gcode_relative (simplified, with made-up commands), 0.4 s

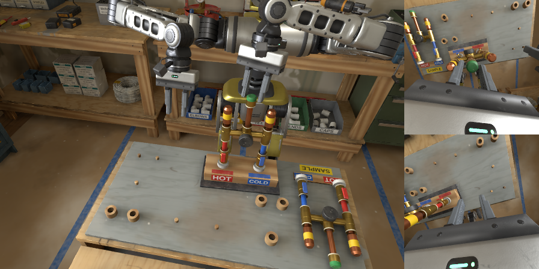R 405 -270 264, 29 -4 -96, -14 -99 0, 35. L 414 -59 343, 22 -10 -97, -43 -90 0, 36. Base. Camera 1016 -125 739, -73 -8 -67, -12 99 0

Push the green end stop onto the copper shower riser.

T2 G91 G1 X-5.5 Y57.2 Z21.0 A-0.4 B-1.3 C3.5 S35.8
